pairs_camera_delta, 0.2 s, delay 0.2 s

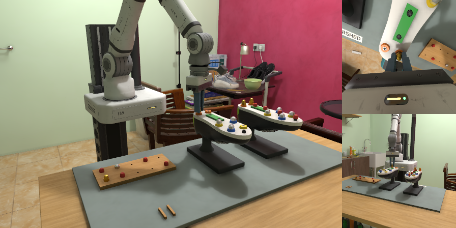R 100 -20 932, 2 95 31, -53 27 -80, 14. Base. Camera 445, -2 -95 -30

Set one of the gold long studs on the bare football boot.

position x=+0 y=+2 z=+1 rotation rx=+0.0 ry=+0.1 rz=+0.1 grip=+15 | base forward=+0 left=+0 turn_left=+0.0
